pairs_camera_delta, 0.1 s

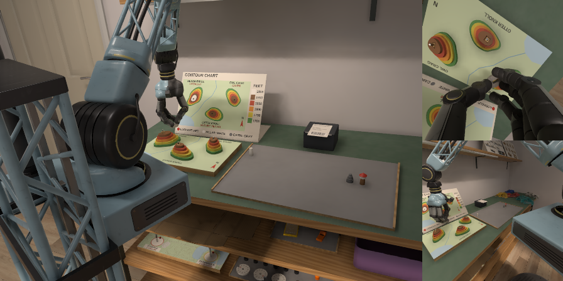R -155 -88 1459, 9 91 41, -100 8 4, 14, tips 0 -13 175, 30 7 176, 0 24 179, -30 4 176. Base. Camera 661, -9 -90 -42

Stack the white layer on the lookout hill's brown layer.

position x=-41 y=-2 z=+26 rotation rx=+0.6 ry=+1.9 rz=+1.3 grip=-14 thumb thumb_x=+0 thumb_y=+5 thumb_z=-2 index index_x=+0 index_y=+0 index_z=+0 middle middle_x=+0 middle_y=-6 middle_z=-2 ring ring_x=+0 ring_y=+0 ring_z=+0 | base forward=+0 left=+0 turn_left=+0.0
